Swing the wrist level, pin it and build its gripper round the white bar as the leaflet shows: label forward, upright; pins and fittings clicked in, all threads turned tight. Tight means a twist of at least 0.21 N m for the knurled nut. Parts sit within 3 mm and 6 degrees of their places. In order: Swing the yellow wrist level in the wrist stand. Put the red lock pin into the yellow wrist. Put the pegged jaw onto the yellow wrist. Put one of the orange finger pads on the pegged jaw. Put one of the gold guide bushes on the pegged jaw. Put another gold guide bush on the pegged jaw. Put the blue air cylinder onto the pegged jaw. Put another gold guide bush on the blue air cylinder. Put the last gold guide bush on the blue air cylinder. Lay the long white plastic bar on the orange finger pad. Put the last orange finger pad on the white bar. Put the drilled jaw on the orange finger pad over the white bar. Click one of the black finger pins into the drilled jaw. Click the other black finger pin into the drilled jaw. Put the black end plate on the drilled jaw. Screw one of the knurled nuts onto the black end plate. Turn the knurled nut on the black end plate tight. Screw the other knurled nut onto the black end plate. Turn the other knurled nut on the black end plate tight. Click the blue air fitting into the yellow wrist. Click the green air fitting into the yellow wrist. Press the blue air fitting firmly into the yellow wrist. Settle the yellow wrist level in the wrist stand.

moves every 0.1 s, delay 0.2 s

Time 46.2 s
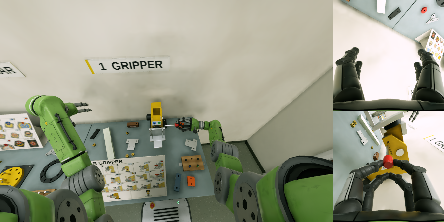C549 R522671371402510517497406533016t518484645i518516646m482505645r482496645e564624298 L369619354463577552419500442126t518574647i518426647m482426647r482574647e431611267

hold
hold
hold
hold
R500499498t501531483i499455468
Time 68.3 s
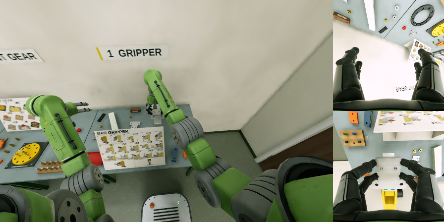C549 R484638374500600501400500492050t518468646i518533646m482533646r482467646e520590304 L370620354463577552419500442126t518574647i518426647m482426647r482574647e432610266

R501505499
R502506498
R502507498
R501508499
R501509500
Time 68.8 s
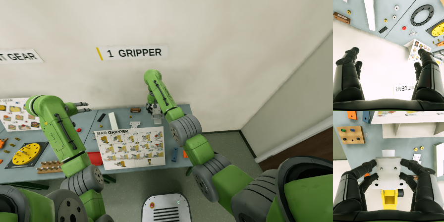C549 R484641377500600502400500492050t518468646i518533646m482533646r482467646e519590308 L370619354463577552419500442126t518574647i518426647m482426647r482574647e432610266

R501508499
R502507498
R501505498
hold
hold
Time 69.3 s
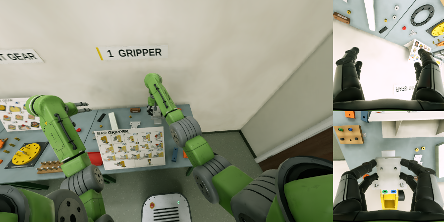C549 R484645377500600502400500492050t518467646i518533646m482533646r482467646e519593307 L370620354463577552419500442126t518574647i518426647m482426647r482574647e432610266

hold
hold
hold
hold
hold
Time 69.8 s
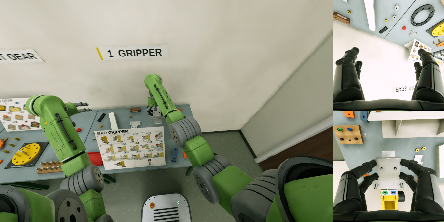C549 R484646377500600502400500492050t518467646i518533646m482533646r482467646e519594307 L370620354463577552419500442126t518574647i518426647m482426647r482574647e432610266

hold
hold
R502498499
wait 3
R501506498
R501515498
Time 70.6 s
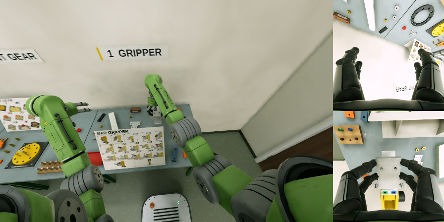C549 R484646377500600502400500492050t518468646i518533646m482533646r482467646e519593307 L370619354463577552419500442126t518574647i518426647m482426647r482574647e432610266

R501524498
R502529499
R502533499
R501532499
R501527499
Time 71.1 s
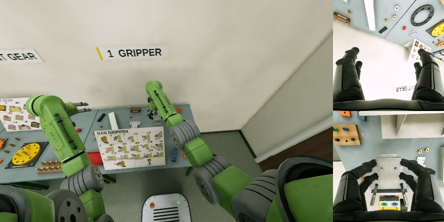C549 R484658377500600501400500492050t518468646i518533646m482533646r482467646e519598307 L370620354463577552419500442126t518574647i518426647m482426647r482574647e432610266

R501520499
R501512499
R502507498
hold
hold
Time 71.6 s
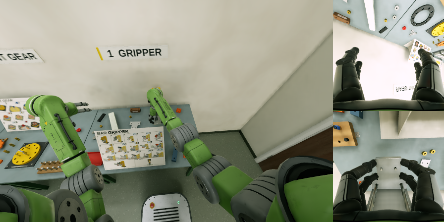C549 R484670377500600502400500492050t518468646i518533646m482533646r482467646e519603307 L370619354463577552419500442126t518574647i518426647m482426647r482574647e432610266

R501500499
hold
R501499499
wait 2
R501500499500500500500t500512498i500482496m500481496r500518496
Rt500501500i500499500m500499500r500501500
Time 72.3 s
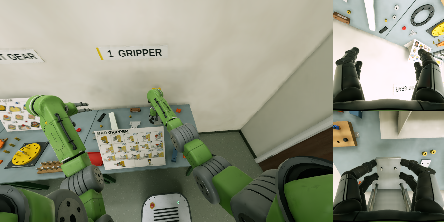C549 R484670377500600502400500492050t518467646i518533646m482533646r482467646e519604307 L370620354463577552419500442126t518574647i518426647m482426647r482574647e432610266

Rt500499500i500501500m500501500r500499500
Rt500499500i500501500m500501500r500499500
Rt500499500i500501500m500501500r500499500
Rt500498500i500502500m500502500r500498500
Rt500494500i500506500m500506500r500494500
hold
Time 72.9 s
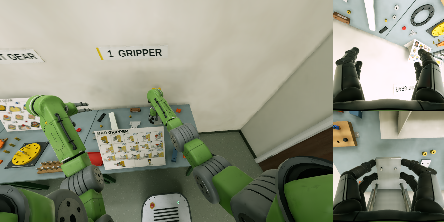C549 R484670377500600502400500492055t518465646i518535646m482535646r482465646e519604307 L370620354463577552419500442126t518574647i518426647m482426647r482574647e432610266

hold
Rm500501500
hold
hold
R501492499
R503484498
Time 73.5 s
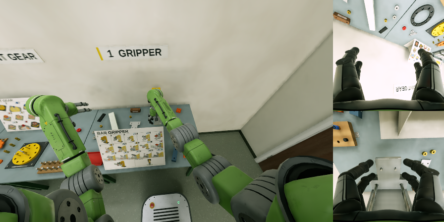C549 R484670377500600502400500492066t518459646i518541646m482541646r482459646e519604307 L370619354463577552419500442126t518574647i518426647m482426647r482574647e432610266

R510479498500501500500
R521478499500502500500
R536485499499504500500
R549494499499506500500t500502500i500498500m500498500r500502500e524510495 Le499499501
R555501499499507500500t500505500i500493500m500493500r500507500
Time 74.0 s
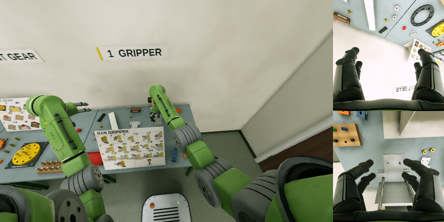C549 R490662377500600502400500494066t518459646i518541646m482541646r482459646e522603306 L370620354463577552419500442126t518574647i518426647m482426647r482574647e432610266

R555502500499507500500t500502500i500498500m500498500r500502500
R554506500499507500500
R552512500500507499500m500502500
R549520499500507499500
R545527499500508500500
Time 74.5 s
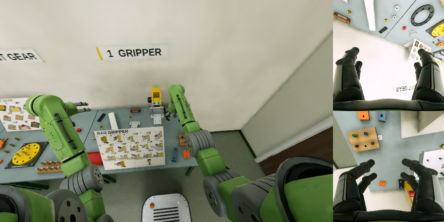C549 R517663377499600501400499507061t518462646i518538646m482538646r482462646e535608302 L370619354463577552419500442126t518574647i518426647m482426647r482574647e431610266

R540535499500508500500
R535540499500507499500
R530544499500507499500
R527546500500507500500
R525545499500506500500
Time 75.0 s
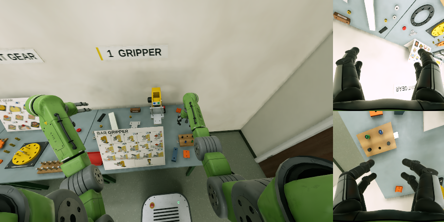C549 R539681378500600500402500520061t518461646i518539646m482539646r482462646e544615300 L370619354463577552419500442126t518574647i518426647m482426647r482574647e431610266

R522540499501505500500
R516530499501504499500
R510519499501503499500
R505508499
hold
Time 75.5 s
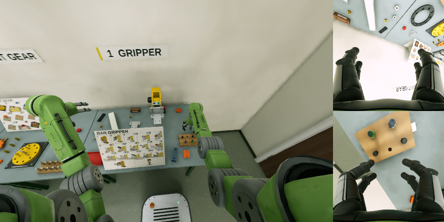C549 R550701377500600499404500530061t518461646i518539646m482539646r482462646e549620303 L370619354463577552419500442126t518574647i518426647m482426647r482574647e431610266

hold
hold
hold
hold
R499500500
hold
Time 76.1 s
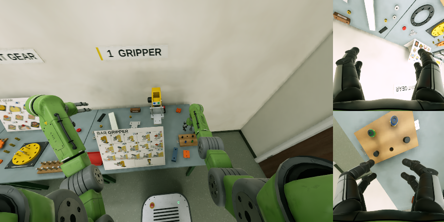C549 R551703378500600500405500530061t518461646i518539646m482539646r482462646e550620303 L370619354463577552419500442126t518574647i518426647m482426647r482574647e431610266

hold
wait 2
R500499499 B504501500
B511502500
B520503500
B528505500
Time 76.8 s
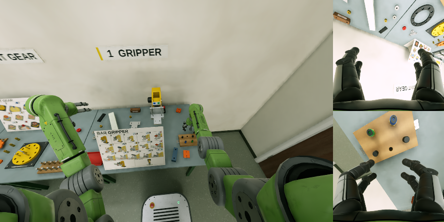C549 R550703378500600500405500530061t518461646i518539646m482539646r482462646e549620304 L369619354463577552419500442126t518574647i518426647m482426647r482574647e431610267

B535506500
B542507500
B547508501
B550509501
B552509500
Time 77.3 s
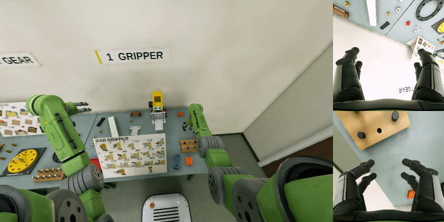C549 R550703379500600500405500530061t518461646i518539646m482539646r482462646e549620304 L370619355463577552419500442126t518574647i518426647m482426647r482574647e431610267

B553509500
B553509500
B552509500
B550508500
B545507501
